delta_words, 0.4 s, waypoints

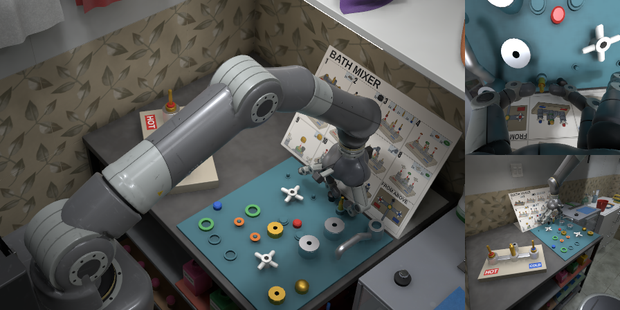R 269 1296 1146, 0 100 0, -52 -1 86, 22, tips 0 -24 158, 30 124 157, 0 21 160, -30 125 157. Base. Camera 1343, 0 71 71, 100 0 0

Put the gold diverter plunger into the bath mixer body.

R down 4 tipaway 0 close 2t500502500i500500500m500498500r500500500 B500500500
